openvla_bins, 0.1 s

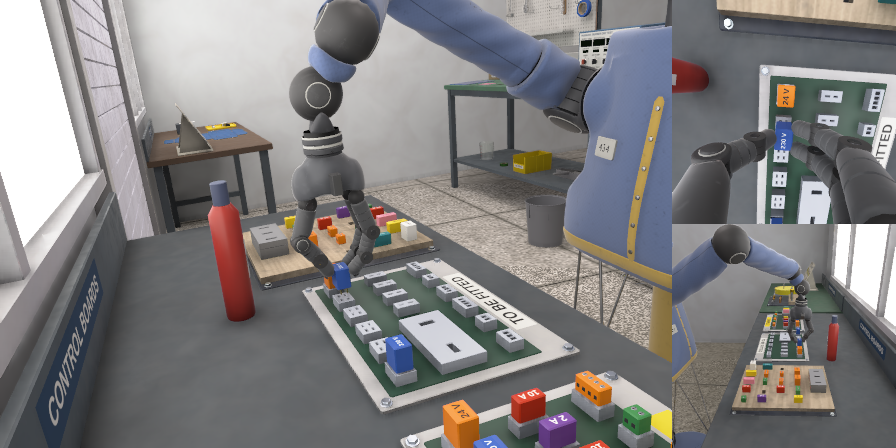R 5 61 828, 13 94 31, 94 -21 26, 17, tips 0 -20 176, 15 19 178, -15 19 178. Base. Camera 1330, -11 -95 -30

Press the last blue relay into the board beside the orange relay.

128 128 128 128 128 128 3 128 128 128 128 128 128 128 128 128 128 128 128
